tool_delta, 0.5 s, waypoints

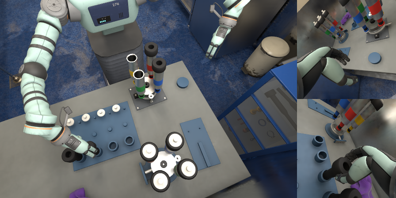R -244 642 95, 0 100 0, 82 0 -57, 38, tips 13 14 104, 20 66 105, 5 64 105. L 264 575 498, 0 100 0, 42 0 91, 43, tips 13 -11 104, 20 -67 105, 5 -67 105. Base. Camera 1578, -2 91 42, 100 2 0

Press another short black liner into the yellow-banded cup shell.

R536495421500501499483t502526493i499486498m500487497 L500501500500500501501t500500500i500500500m500500500 B500500501
